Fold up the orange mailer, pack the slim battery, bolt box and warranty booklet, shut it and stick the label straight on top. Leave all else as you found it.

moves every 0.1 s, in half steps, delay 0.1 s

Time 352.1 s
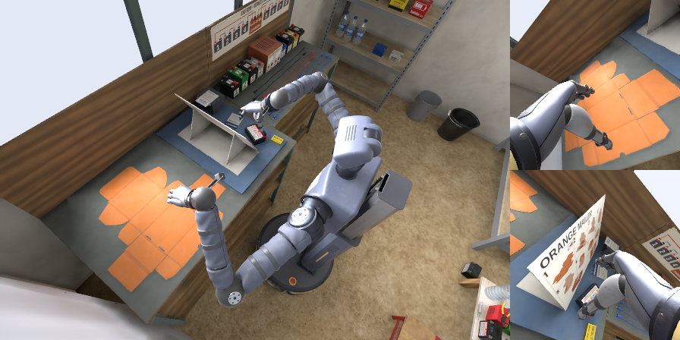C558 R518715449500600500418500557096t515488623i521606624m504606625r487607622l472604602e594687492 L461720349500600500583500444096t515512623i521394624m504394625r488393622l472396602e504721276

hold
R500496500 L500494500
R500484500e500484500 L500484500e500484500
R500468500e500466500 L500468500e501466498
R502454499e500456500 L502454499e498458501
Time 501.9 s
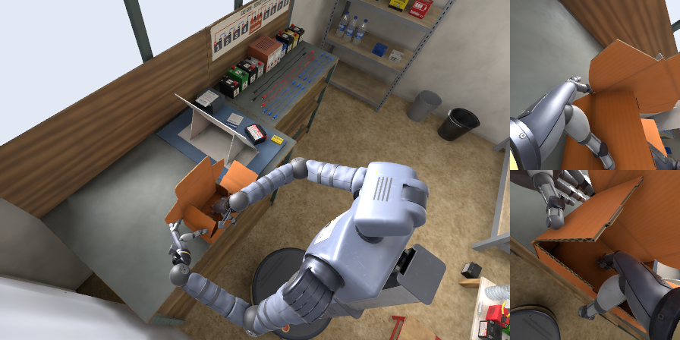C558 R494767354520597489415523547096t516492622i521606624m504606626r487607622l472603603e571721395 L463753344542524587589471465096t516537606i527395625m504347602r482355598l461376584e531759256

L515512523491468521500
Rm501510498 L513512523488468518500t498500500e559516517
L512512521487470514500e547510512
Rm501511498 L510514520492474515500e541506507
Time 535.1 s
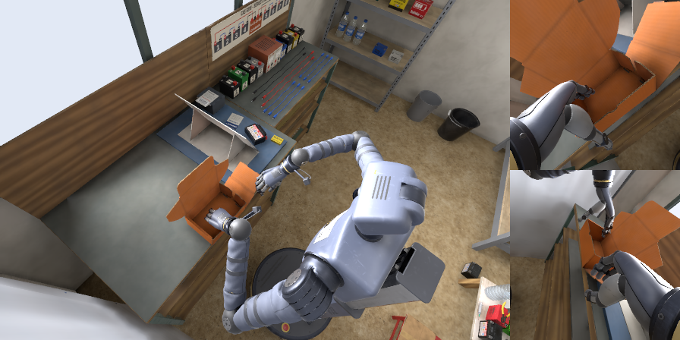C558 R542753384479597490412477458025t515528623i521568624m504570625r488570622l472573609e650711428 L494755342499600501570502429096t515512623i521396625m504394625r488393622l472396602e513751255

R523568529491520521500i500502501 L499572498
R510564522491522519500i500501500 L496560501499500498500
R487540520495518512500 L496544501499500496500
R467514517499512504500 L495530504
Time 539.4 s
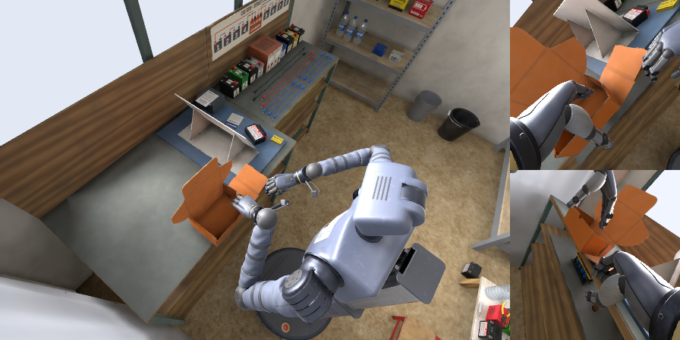C558 R549767386462592492410461480031t515524624i521569625m504570625r488570622l472572609e665719418 L517744355496600507551509414096t515512623i521394624m504394626r488393622l472396602e517754275

L494484500502512501500
L500496500
hold
hold
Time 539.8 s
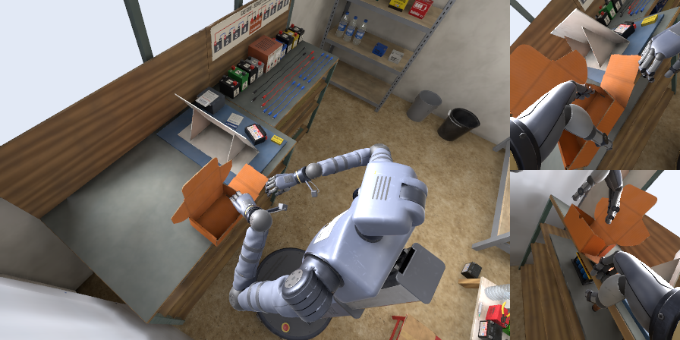C558 R549767386462592492410461480031t515524624i521569625m504570625r488570622l472572609e665719418 L516741355495599509543510410096t515512623i521394624m504394626r488393622l472396602e515754275

hold
hold
R504500499 L501500498
hold
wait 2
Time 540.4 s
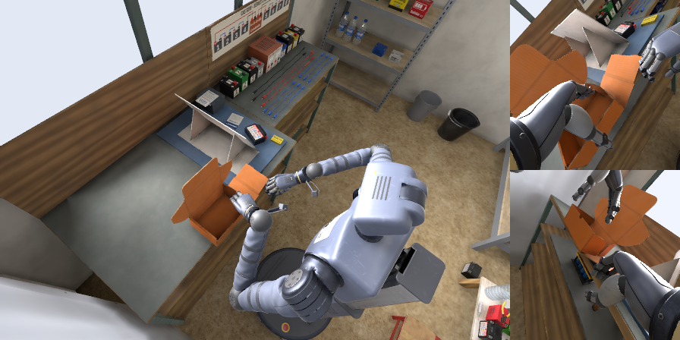C558 R550767386462592492410461480031t515524624i521569625m504570625r488570622l472572609e665719418 L516741355495599509543510410096t515512623i521394624m504394626r488393622l472396602e515754275

R507500494 L495500504504514499500
R512500490 L490500509508528500500
R510500491 L486500510510534499500
L484500511510534499500
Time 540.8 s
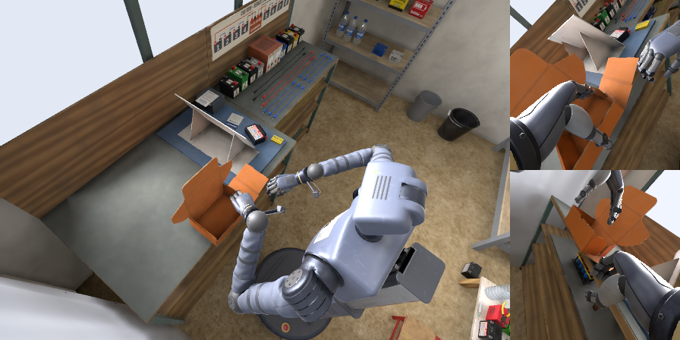C558 R552767385462592491410461480031t515524624i521569625m504570625r488570622l472572609e667719417 L515741356497599514530514406096t515512623i521394624m504394626r488393622l472396602e513753270

R500500500 L485500513510534499500
L485500514510532499500
L485500514510532499500
L483500515510534499500
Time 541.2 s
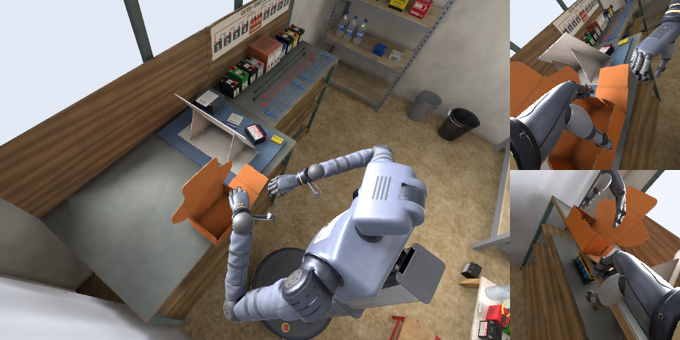C558 R552767385462592492410461480031t515524624i521569625m504570625r488570622l472572609e667719417 L512741359502598521506521402096t515512623i521394624m504394626r488393622l472396602e509750265

L484500517510534499500
L485502519510532499500
L483502521510532499500
L483502521510534499500
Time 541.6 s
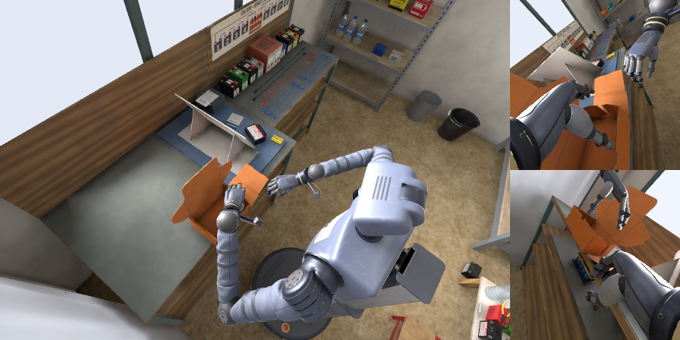C558 R552767385462592492410461480031t515524624i521569625m504570625r488570622l472572609e667719417 L509741364509596527481528406096t515512623i521394624m504394626r488393622l472396602e505747265

L485504521510534499500
L486508523512532499500
L489526526513530496500
L493548527513528496500
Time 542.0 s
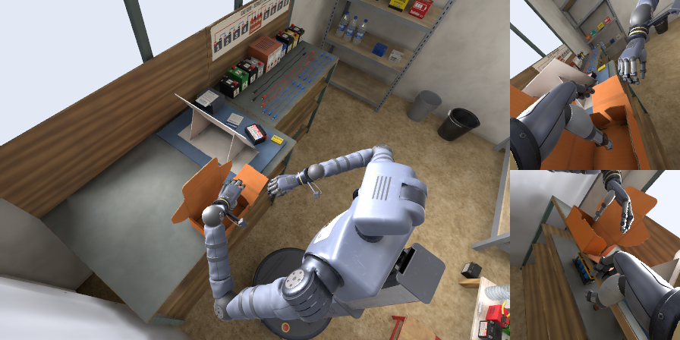C558 R552767385462592492410461480031t515524624i521569625m504570625r488570622l472572609e667719417 L506743369517593532459536416096t515512623i521394624m504394626r488393622l472396602e503745269

L500568523513520494500
L505580517511512495500
L505572511509506495500
L502554506505504496500
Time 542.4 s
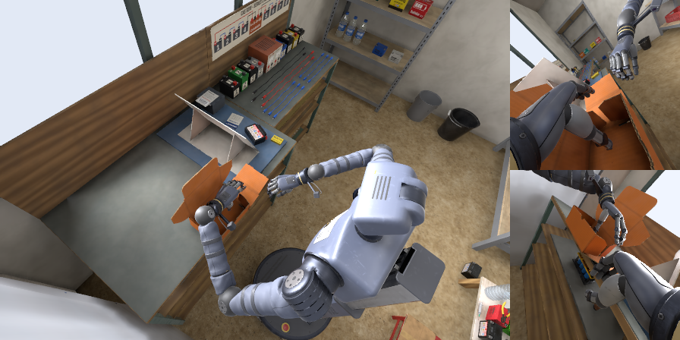C558 R552767385462592492410461480031t515524624i521569625m504570625r488570622l472572609e667719417 L506758374526589537450545426096t515512623i521394624m504394626r488393622l472396602e508750271

L501538502
L502526499
L500514500
L500510500
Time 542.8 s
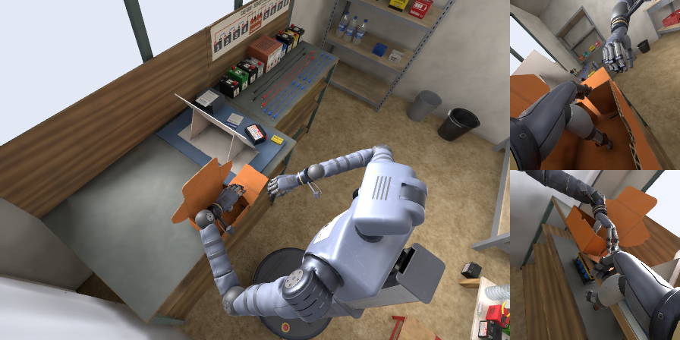C558 R552767385462592492410461480031t515524624i521569625m504570625r488570622l472572609e667719417 L506764374527588538449547428096t515512623i521394624m504394626r488393622l472396602e510751271

hold
hold
hold
Li500503501m500507500r500505500l500506504
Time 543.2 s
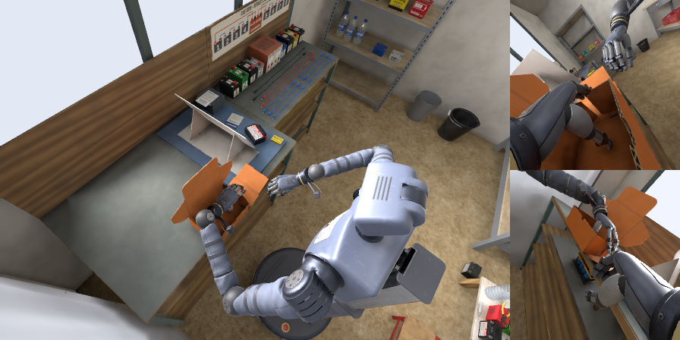C558 R552767385462592492410461480031t515524624i521569625m504570625r488570622l472572609e667719417 L506765374526589538449546427096t515512623i521394624m504394626r488393622l472396602e510750271

Li500507502m500518501r499513502l499513506
Li501518504m500518501r498518503l498516506
Li501518504m500516501r498518502l498512505
Li500519502m500514500r499518500l499516503
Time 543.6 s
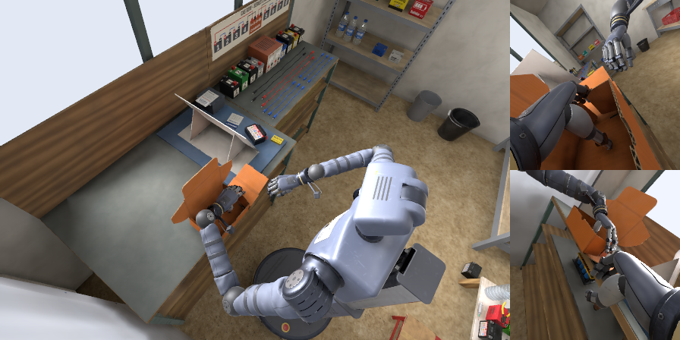C558 R552767385462592492410461480031t515524624i521569625m504570625r488570622l472572609e667719417 L506765374526589538449546427084t515512623i522411628m504415627r486413625l470411609e510750271

Li500519501m500514500r501518499l500516503
Li500519500m500513500r502518498l500514502
Li500518498m500513499r501514498l502510500
Li499516498m500511499l502503499
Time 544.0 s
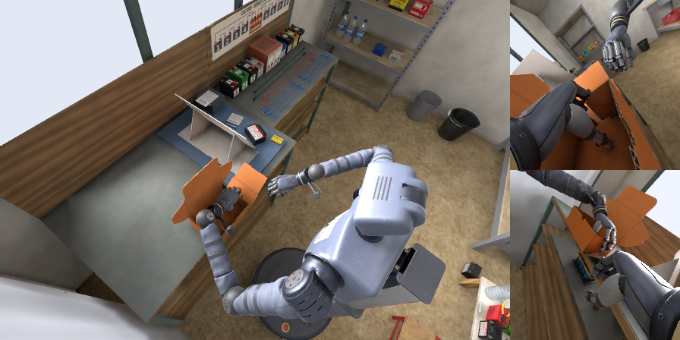C558 R552767385462592492410461480031t515524624i521569625m504570625r488570622l472572609e667719417 L506765374526589538449546427067t515512623i522432629m504429627r487432623l471426611e510750271

Li499506499r500504499l503493498
hold
Li500501500l500497499
Li500504499
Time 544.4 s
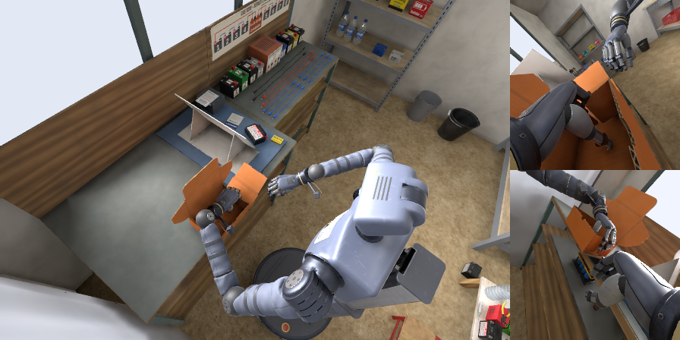C558 R552767385462592492410461480031t515524624i521569625m504570625r488570622l472572609e667719417 L506765374526589538449546427060t515512623i521438628m504437626r487436622l473421609e510750271

Li500505499
Li500505498l500502500
Ll500503500
R497500503 Li500503499
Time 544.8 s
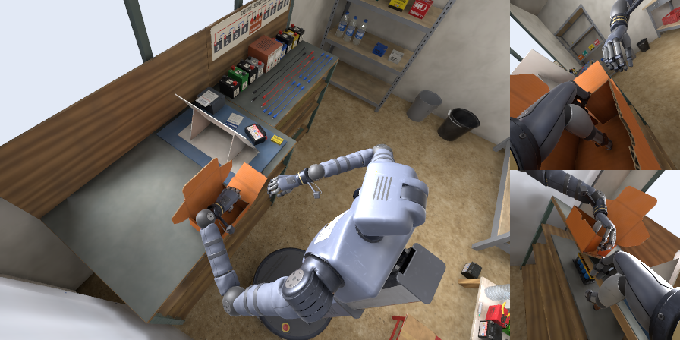C558 R552767385462592492410461480031t515524624i521569625m504570625r488570622l472572609e667719417 L506765374526589538449546427057t515512623i521444626m504437626r487436622l472424609e510750271

R489504511501504502500
R478510525499506504500
R473514530499508504500 Ll500499500
R471510531499508504500 Ll500497500
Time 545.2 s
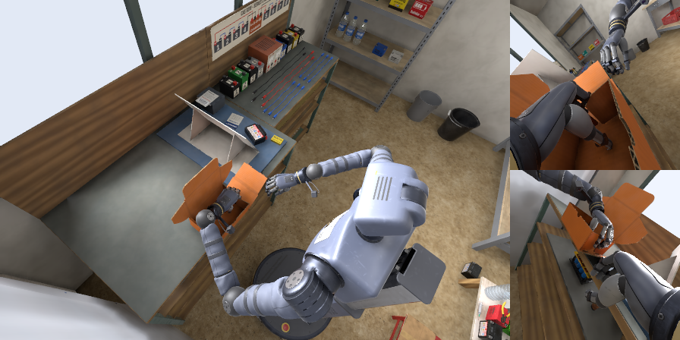C558 R548768389459591493410459484031t515524624i521569625m504570625r488570622l472572609e665721417 L506765374526589538449546427056t515512623i521445626m504437626r487436622l472425609e510750271

R467504524500502500500 Ll500495500
R463494517501496496500 Ll500498500
R460484497501490489500
R459474478504484484500 Ll500502500
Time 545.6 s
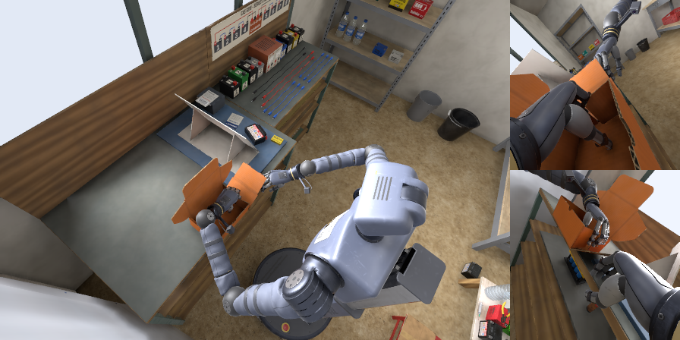C558 R541767392462592492410461482031t515524624i521569625m504570625r488570622l472572609e657721420 L506765374526589538449546427056t515512623i521445626m504437626r487436622l472422609e510750271

R459470472505480482500
R461472472504482484500e428490524 Ll500502500
R476482480503490489500 Ll500502500
R492494492501496496500 Ll501503500
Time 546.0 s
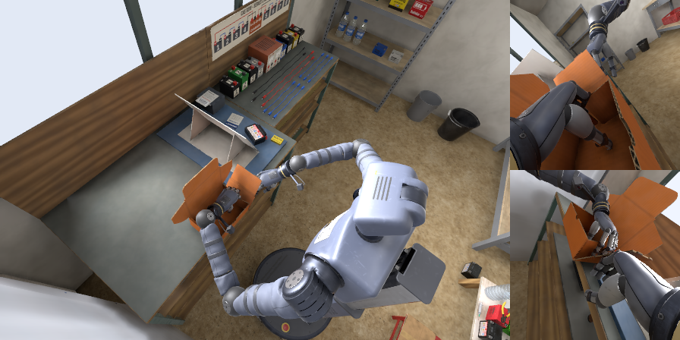C558 R533762386474596492409473470031t515524624i521569625m504570625r488570622l472572609e643720425 L506765374526589538449546427056t515512623i521445626m504437626r487436622l472424609e510750271

hold
hold
Ll500500501
Ll500498500
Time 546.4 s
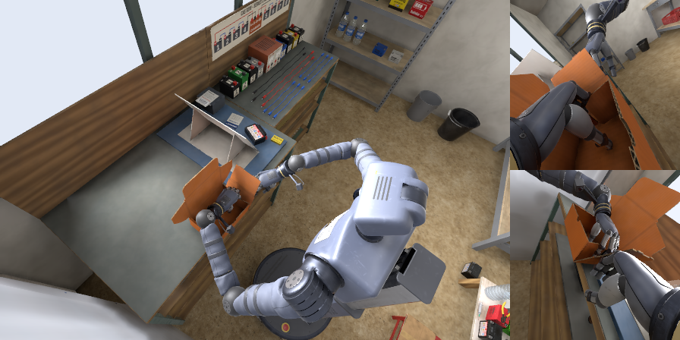C558 R534762386474596491409473469031t515524624i521569625m504570625r488570622l472572609e643720425 L506765374526589538449546427056t515512623i521445626m504437626r487436622l473425610e510750271

Ll499497500
R497502503 Ll499497500
Ll500499500
R498500501 Ll500501500
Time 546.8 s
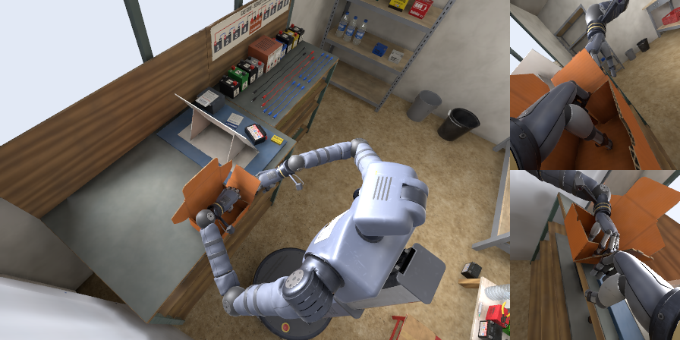C558 R533762386474596491409472469031t515524624i521569625m504570625r488570622l472572609e642720425 L506765374526589538449546427056t515512623i521445626m504437626r487436622l472422609e510750271

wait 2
R501502502 L496490495t500481501i501468500m500478500r500475500l500483498
R501506504 L493470491t500487502i501449497m500469500r500471501l499478496
R503506503 L492452488t500501500i499452497m500462499r500462499l500475491
R504504501 L493446483498496501500t500512498i499475497m500474498r500476499l501487494
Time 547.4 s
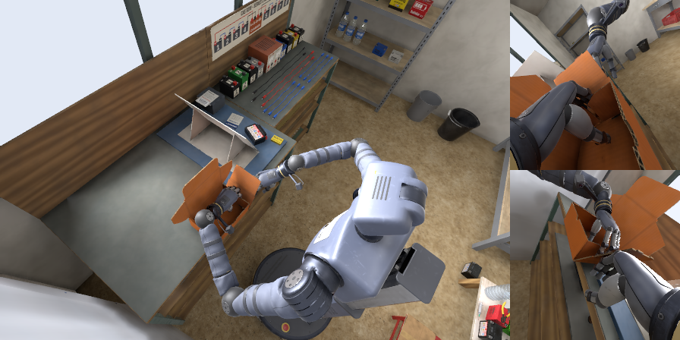C558 R533763387474596491409473469031t515524624i521569625m504570625r488570622l472572609e643720425 L505760373527589538449546427073t515499625i522409626m504413626r487412623l471405607e508749270

R504504501 L494448477493488504500t500511498m500486499
R503506503 L493452469488480508500l500497498
R501506504 L494454464486474508500e489488468
R502504501 L494452464485474506500t500501500
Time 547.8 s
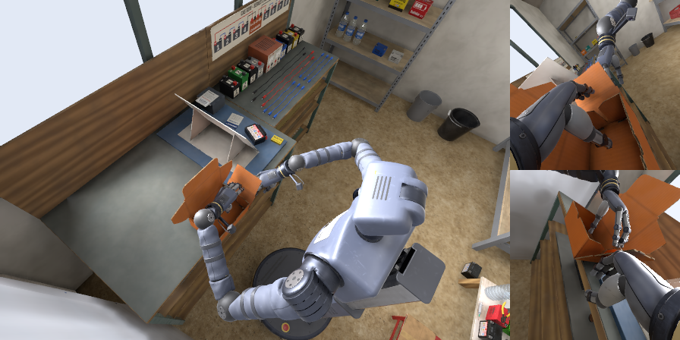C558 R534764387474596491409473469031t515524624i521569625m504570625r488570622l472572609e644720425 L504749367519592534456539419096t515512623i521394624m503394625r487394622l472396602e504746264

R502502501 L495454466485474506500
L495458466485474506500l500500501
L496476470487470504500
L498494471490468501500
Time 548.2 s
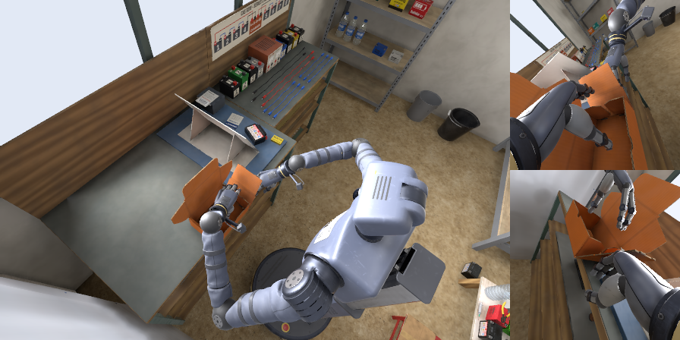C558 R535764387474596491409473469031t515524624i521569625m504570625r488570622l472572609e644720425 L502740359508596527472528408096t515513623i521394624m503393625r487393622l472395602e501743259

L500502471491466498500
L499502473493466498500
L497502476493466498500
L498504478491466498500
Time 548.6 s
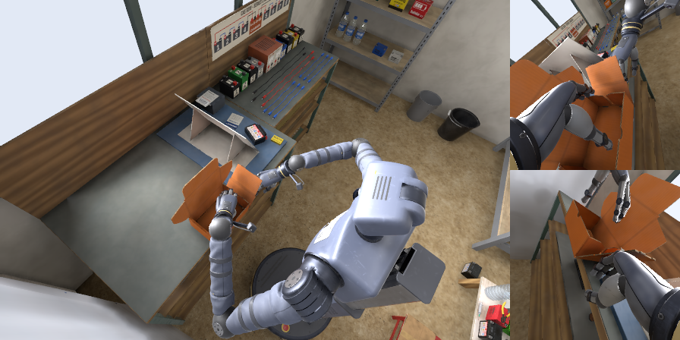C558 R535764387474596491409473469031t515524624i521569625m504570625r488570622l472572609e644720425 L501740353503597522498522403096t515512623i521394624m503393625r487393622l473397603e504744254

L498504478491466498500e514512498
L498502480491466498500
L498502480491466498500
L497502482491466498500
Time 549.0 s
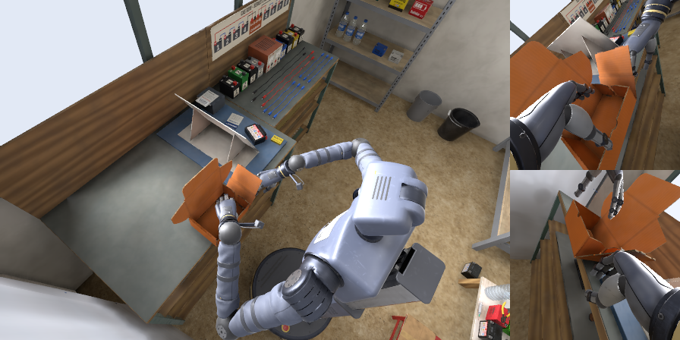C558 R534764387474596491409473469031t515524624i521569625m504570625r488570622l472572609e644720425 L501741348499599516524516404096t515512623i521394624m503394625r487393622l473397603e506746254

L495504483491466498500
L495504483491466498500
L496502485491468498500
L494504487491468498500
